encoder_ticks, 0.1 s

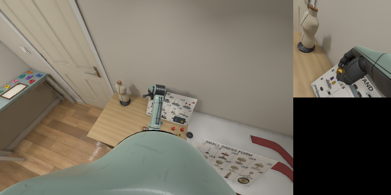R joints -2 13 109 11 -86 -15, 628 77 260, 0 1 -100, 94 34 0, 21, tips 20 36 148, 31 76 150, 8 76 150, -14 52 67. Torso joints 772. Base. Head 12 54. Camera 102 15 983, 57 12 -81, 20 -98 0
2024,2198,3289,2170,1064,1882,21,20,36,148,31,76,150,8,76,150,-14,52,67,772,0,0,2048,2179,2666

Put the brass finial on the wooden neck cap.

1992,2242,3259,2216,1036,1827,6,20,44,146,30,72,149,8,70,147,-14,52,67,773,0,0,2048,2180,2666
